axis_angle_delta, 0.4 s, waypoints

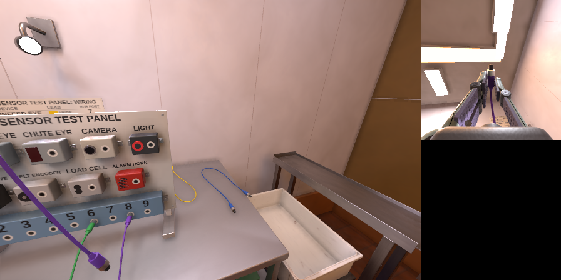R 446 148 1729, 17 23 96, 98 -16 -14, 13. Base. Head -22 19. Camera 242 -35 1354, 87 -36 -33, -38 -92 0

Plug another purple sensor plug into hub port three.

position: 0.0 -0.1 0.0; gripper: 0.0
base: -2.9 2.2 8.1
